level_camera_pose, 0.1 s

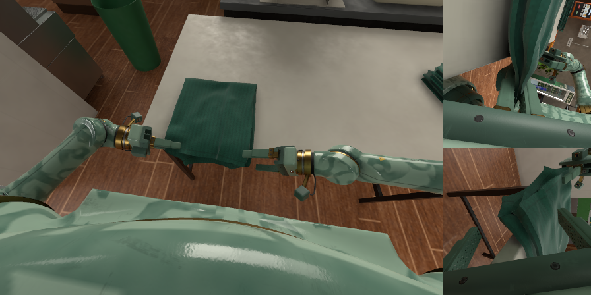R 99 432 146, -85 49 20, -49 -87 6, 110. L -140 418 190, 93 37 -3, 37 -93 -6, 8. Base. Head 8 66. Camera 435, 0 91 41, 100 0 0
R525608287415549520451413506110 L465604297593537497537407494008 B500500500 E500500

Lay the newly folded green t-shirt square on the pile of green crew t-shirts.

R524609287415548520452412506110 L465604297593537498537407494005
